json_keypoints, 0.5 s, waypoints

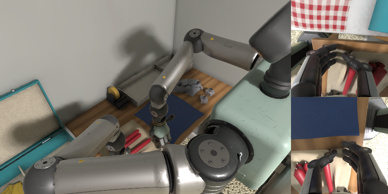R 383 48 18, -3 -1 -100, -100 1 3, 12, tips 0 -15 144, 23 14 146, 0 15 147, -23 15 147. L 389 276 18, -3 0 -100, 100 -1 -3, 14, tips 0 16 144, 23 -15 146, 0 -15 147, -23 -15 146. Base. Camera -5 495 886, 53 -50 -69, -70 -71 -3
{"right": {"points": [386.0, 49.3, 137.9, 398.5, 48.1, 17.5, 366.6, 48.3, 18.4], "thumb": [0.0, -14.7, 144.2], "index": [23.0, 13.9, 146.4], "middle": [0.0, 14.9, 146.8], "ring": [-23.0, 14.7, 146.6]}, "left": {"points": [392.5, 275.6, 138.3, 406.4, 275.4, 17.9, 372.5, 275.7, 18.8], "thumb": [0.0, 16.2, 144.5], "index": [23.0, -15.1, 146.2], "middle": [0.0, -15.5, 146.9], "ring": [-23.0, -15.1, 146.3]}, "base": [0.0, 0.0, 0.000]}

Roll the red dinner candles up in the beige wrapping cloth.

{"right": {"points": [385.4, 48.1, 146.1, 403.7, 46.6, 25.7, 362.8, 47.4, 26.5], "thumb": [0.0, -22.7, 146.2], "index": [23.0, 16.9, 146.4], "middle": [0.0, 16.0, 147.2], "ring": [-23.0, 16.8, 146.6]}, "left": {"points": [391.9, 275.6, 148.2, 409.2, 275.4, 27.9, 370.0, 275.3, 28.6], "thumb": [0.0, 20.8, 145.5], "index": [23.0, -17.6, 146.2], "middle": [0.0, -16.5, 145.9], "ring": [-23.0, -17.6, 146.3]}, "base": [0.1, 0.0, 0.000]}
